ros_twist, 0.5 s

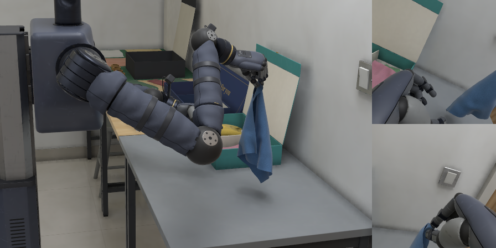R 580 -67 1166, 42 26 -87, 89 -30 34, 0, tips 15 40 125, 17 53 126, 6 45 63, -10 43 56, -22 42 51. L 496 84 985, 41 -79 -45, -89 -45 -3, 25, tips 15 -20 124, 15 -74 126, 7 -44 74, -10 -40 66, -21 -39 59. Base. Camera -38 -1567 1556, 25 92 -31, 97 -25 2

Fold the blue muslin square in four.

right_twist: {linear: {x: 0.036, y: 0.005, z: -0.002}, angular: {x: 0.15, y: 0.03, z: -0.37}}
right_gripper: {position: 0.000}
right_thumb: {thumb_x: 0.000, thumb_y: 0.000, thumb_z: 0.000}
right_index: {index_x: 0.000, index_y: 0.000, index_z: 0.000}
right_middle: {middle_x: 0.000, middle_y: 0.000, middle_z: 0.000}
right_ring: {ring_x: 0.000, ring_y: 0.000, ring_z: 0.000}
right_little: {little_x: 0.000, little_y: 0.000, little_z: 0.000}
left_twist: {linear: {x: -0.017, y: -0.005, z: -0.011}, angular: {x: -0.10, y: -0.01, z: 0.33}}
left_gripper: {position: 0.025}
left_thumb: {thumb_x: 0.000, thumb_y: 0.000, thumb_z: 0.000}
left_index: {index_x: 0.000, index_y: 0.000, index_z: 0.000}
left_middle: {middle_x: 0.000, middle_y: 0.000, middle_z: 0.000}
left_ring: {ring_x: 0.000, ring_y: 0.000, ring_z: 0.000}
left_little: {little_x: 0.000, little_y: 0.000, little_z: 0.000}
cmd_vel: {linear: {x: 0.000, y: 0.000}, angular: {z: 0.000}}
